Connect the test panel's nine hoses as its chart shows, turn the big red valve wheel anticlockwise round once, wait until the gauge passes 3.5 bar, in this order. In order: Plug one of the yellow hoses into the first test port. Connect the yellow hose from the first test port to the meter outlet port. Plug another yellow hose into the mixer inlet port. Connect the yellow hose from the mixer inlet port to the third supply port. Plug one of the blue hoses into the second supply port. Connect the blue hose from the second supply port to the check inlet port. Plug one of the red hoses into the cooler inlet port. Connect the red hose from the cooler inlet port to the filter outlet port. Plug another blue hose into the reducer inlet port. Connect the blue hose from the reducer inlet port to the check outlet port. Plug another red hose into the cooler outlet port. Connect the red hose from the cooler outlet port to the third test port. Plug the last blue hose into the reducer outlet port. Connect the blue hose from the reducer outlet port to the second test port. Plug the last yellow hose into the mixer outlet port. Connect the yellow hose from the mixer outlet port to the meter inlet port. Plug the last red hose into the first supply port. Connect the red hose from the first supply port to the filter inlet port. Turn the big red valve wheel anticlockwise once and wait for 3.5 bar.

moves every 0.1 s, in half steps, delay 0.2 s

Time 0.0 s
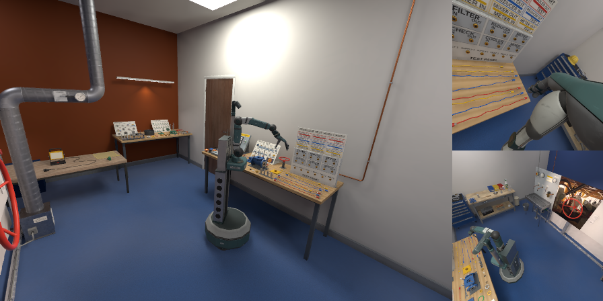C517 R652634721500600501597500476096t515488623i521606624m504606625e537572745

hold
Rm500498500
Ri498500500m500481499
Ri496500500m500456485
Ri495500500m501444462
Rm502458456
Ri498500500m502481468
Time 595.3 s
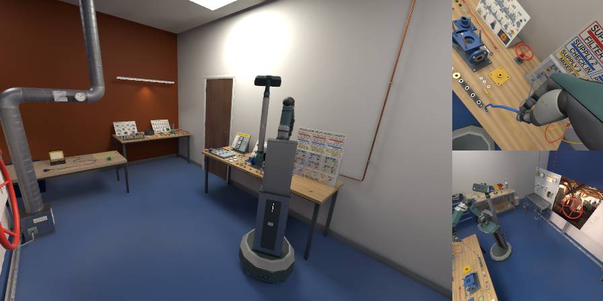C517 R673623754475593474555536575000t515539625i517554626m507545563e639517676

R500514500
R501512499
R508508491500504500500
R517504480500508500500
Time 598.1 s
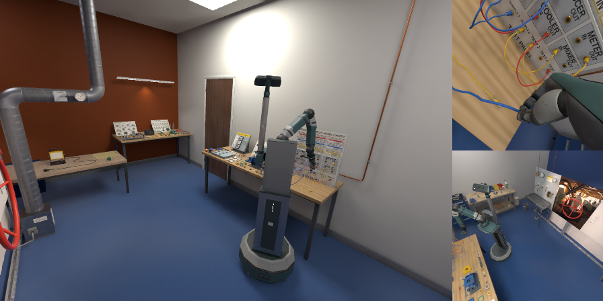C517 R728685689497594467574525563000t516540625i518555627m507544567e692542680

R526586464498502479500t502521492i502477491m500501498
R528588466497500477500t500520492i500479491
R525590468494496477500t502515495i502485495
R522590471493492476500t501511497i501489497m500499501
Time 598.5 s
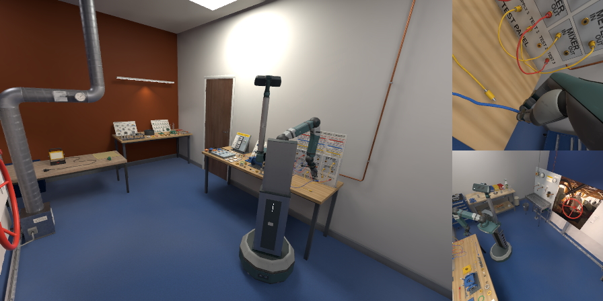C517 R735703681509594467578514560000t515540625i517555626m507545565e707561678

R519586474491492478500m500499503
R515582481491492480500m500499504
R508570489493494487500
R503556494496496493500m500500502
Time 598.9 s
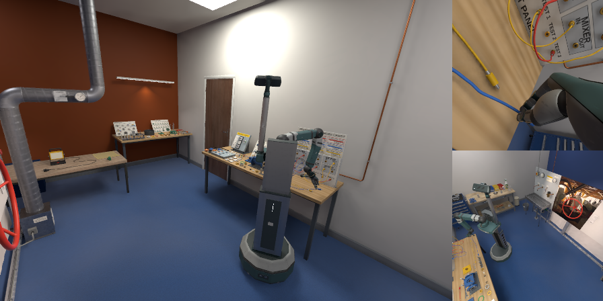C517 R741724674527589462577504563000t514539626i516554626m507544566e717590674

R501538499
R500524500
R499512501
Rt502512496m500500499
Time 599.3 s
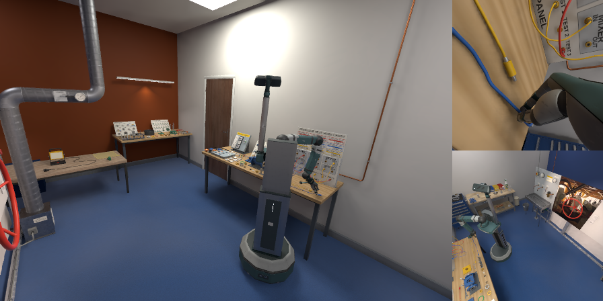C517 R742735673532586460576502565000t514539626i516554626m507544569e718599673

Rt502513496i502488496m500500497
Rt502511497i502490497
R500500500t502512496i502489496
hold
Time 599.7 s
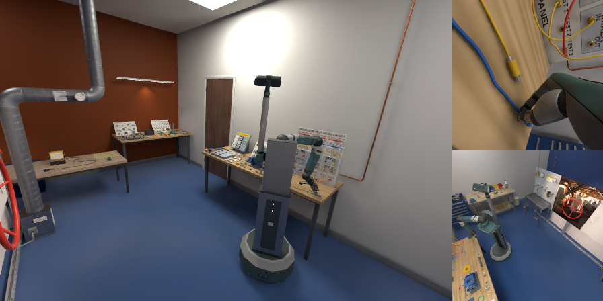C517 R742736673532586461576502565000t514539626i516554626m507544567e718601674

Rt501507497i500494498m500500502
Rt501497499i499506500m500500505
Rt501490499i498516501m500499507
Rt501489499i499516499m500500506
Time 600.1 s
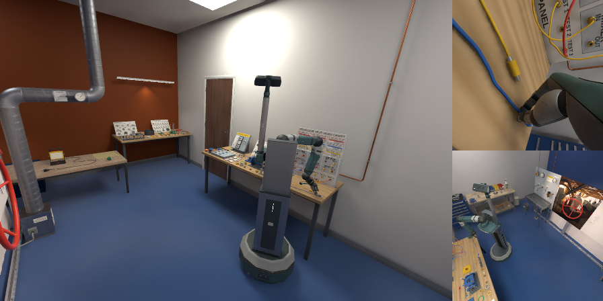C517 R742736673532586461576502565000t514538626i516553626m507544566e718601674

Ri499513498
Ri500504499
Rt500499500
Ri500499500
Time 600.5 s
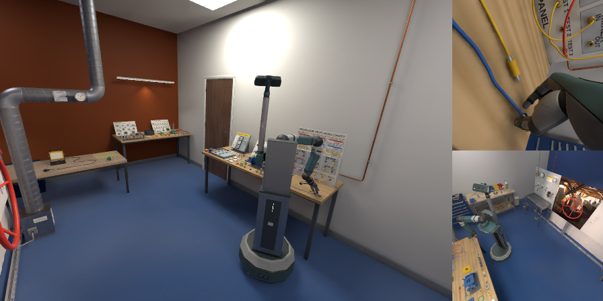C517 R742736673532586461576502565012t515528624i515566625m507543573e718601674

hold
R500498500
R500494500
R500486500
R500476500
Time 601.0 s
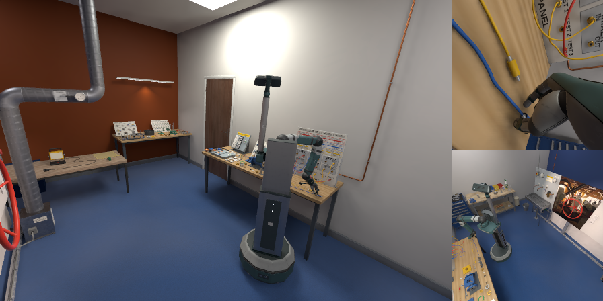C517 R742736673532586461576502565014t515527624i515567625m507544574e718601674

R499468501
R489466509504502501500
R478466520509502503500
R458474538513502504500
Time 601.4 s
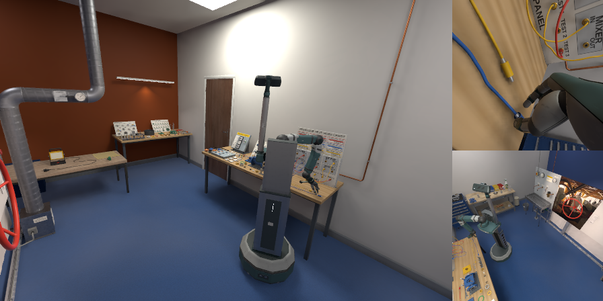C517 R742731673532586461576502565014t515527624i515567625m507544574e718596674

R442482555518504504500
R433486569524504507500
R431486580526502511500
R431486583526502511500
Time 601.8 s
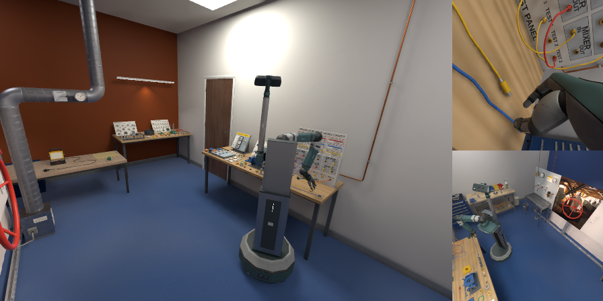C517 R733725681529590469577497563014t515527624i515567625m507544574e716591680

R428486583526500511500
R419488575523498511500
R409488565520496514500
R406488562520496514500
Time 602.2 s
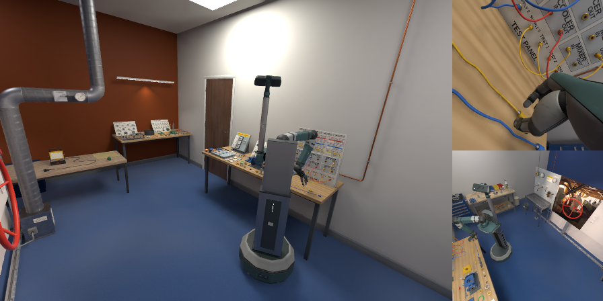C517 R715722701520597488579491561014t515527624i515567625m507544574e710589700

R411488567520494517500
R415488574519492518500
R416488578519492518500
R416488578517492520500
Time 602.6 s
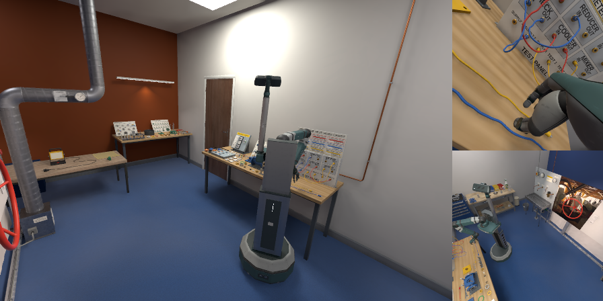C517 R698720713511599501578491562014t515527624i515567625m507544574e702590713

R418488576516490521500
R418488576513492521500
R418488576512492522500
R421494574510494521500
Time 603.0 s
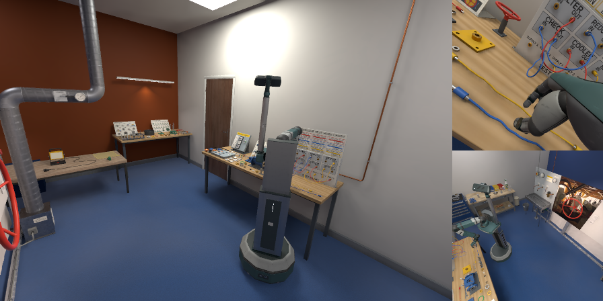C517 R679717730496599514575494566014t515527624i515567625m507544574e686587730

R428506566509494520500
R451528545506496514500
R476546522
R490542507
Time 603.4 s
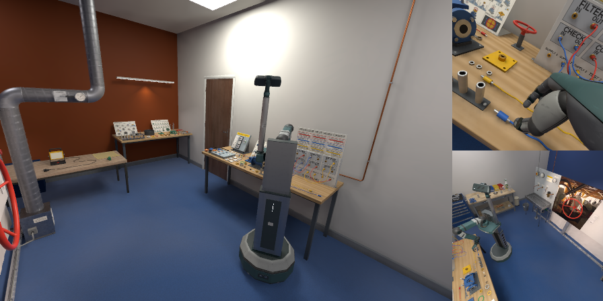C517 R662716745480596521572500570014t515527624i515567625m507544574e668584740

R496530501501500501500
hold
R501504499
hold
